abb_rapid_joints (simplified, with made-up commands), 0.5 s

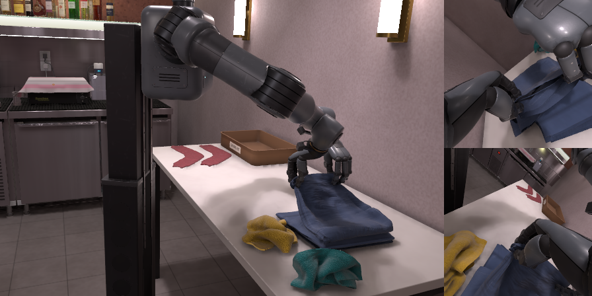R joints 57 38 -80 99 97 -52 -59, 422 31 947, 0 0 -100, -48 88 0, 0, tips 15 45 121, 25 58 124, 6 59 125, -13 54 122. L joints 33 49 -57 100 63 -41 -13, 548 99 947, 2 -3 -100, -49 87 -4, 2, tips 17 -41 121, 25 -59 124, 6 -60 125, -13 -53 122. Torso joints 839. Base. Camera 289 -1197 1367, -9 96 -25, 99 10 4
T_ROB_R: MoveAbsJ [57.3,38.3,-80.3,99.0,96.7,-51.8,-59.3], v10, fine, tool0;
T_ROB_R: g_MoveTo 0.0;
T_ROB_R: Set_thumb [15.0,44.7,120.6];
T_ROB_R: Set_index [24.5,58.3,124.3];
T_ROB_R: Set_middle [5.6,58.8,124.5];
T_ROB_R: Set_ring [-13.2,54.1,121.6];
T_ROB_L: MoveAbsJ [32.9,49.3,-56.8,100.3,62.8,-40.9,-12.8], v10, fine, tool0;
T_ROB_L: g_MoveTo 1.7;
T_ROB_L: Set_thumb [16.7,-41.4,121.4];
T_ROB_L: Set_index [24.6,-59.3,124.5];
T_ROB_L: Set_middle [5.6,-59.9,124.6];
T_ROB_L: Set_ring [-13.1,-52.8,121.5];
Set_torso [838.9];
Set_base [0.0,0.0,0.0];

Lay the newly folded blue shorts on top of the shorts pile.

T_ROB_R: MoveAbsJ [55.3,33.6,-82.6,94.2,94.3,-49.1,-60.2], v100, fine, tool0;
T_ROB_R: Set_thumb [21.4,69.5,107.6];
T_ROB_R: Set_index [22.6,39.7,116.1];
T_ROB_R: Set_middle [5.6,49.0,120.2];
T_ROB_R: Set_ring [-13.3,53.1,121.2];
T_ROB_L: MoveAbsJ [30.5,48.9,-58.0,97.1,63.7,-37.2,-17.0], v80, fine, tool0;
T_ROB_L: g_MoveTo 0.0;
T_ROB_L: Set_thumb [21.2,-67.9,108.1];
T_ROB_L: Set_index [22.6,-39.2,115.5];
T_ROB_L: Set_middle [5.6,-49.7,120.2];
T_ROB_L: Set_ring [-13.2,-52.5,121.4];
